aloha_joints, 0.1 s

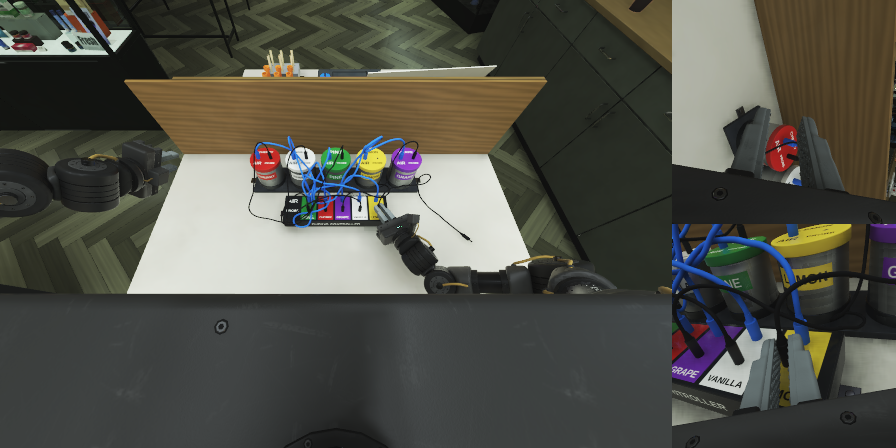R joints 28 38 -97 102 55 -19 -144, 495 -143 72, 89 41 -19, 42 -91 1, 9. L joints 71 82 -87 132 -29 -45 -3, 515 420 269, 81 -1 -59, 54 -41 74, 25. Torso joints 829. Base. Head 0 63. Camera 112 0 705, 46 0 -89, 0 -100 0
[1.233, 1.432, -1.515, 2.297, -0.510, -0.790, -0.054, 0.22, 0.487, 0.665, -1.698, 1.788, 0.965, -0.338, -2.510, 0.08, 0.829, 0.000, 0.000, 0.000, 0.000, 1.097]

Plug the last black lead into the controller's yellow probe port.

[1.234, 1.430, -1.514, 2.295, -0.514, -0.789, -0.052, 0.22, 0.489, 0.665, -1.698, 1.784, 0.957, -0.344, -2.504, 0.00, 0.829, 0.000, 0.000, 0.000, 0.000, 1.097]
